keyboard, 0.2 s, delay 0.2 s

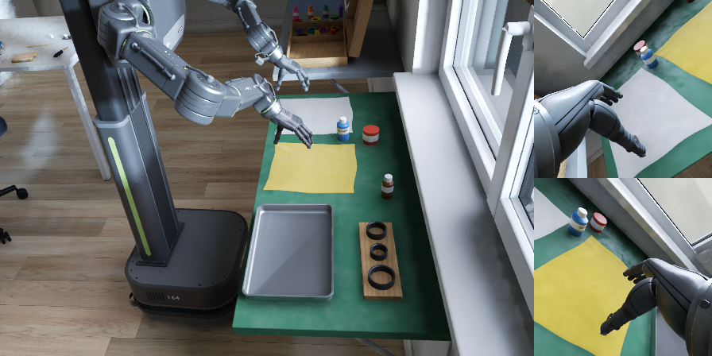R 6 799 1217, 0 100 0, 99 0 -16, 81, tips 13 -10 103, 18 89 104, 3 90 105, -11 90 102, -24 88 86. L 16 781 1522, 0 100 0, -99 0 16, 81, tips 13 10 103, 18 -89 104, 3 -90 105, -11 -90 102, -24 -88 86. Base. Camera 901, -5 61 79, 100 9 0

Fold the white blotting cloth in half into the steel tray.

L> r1
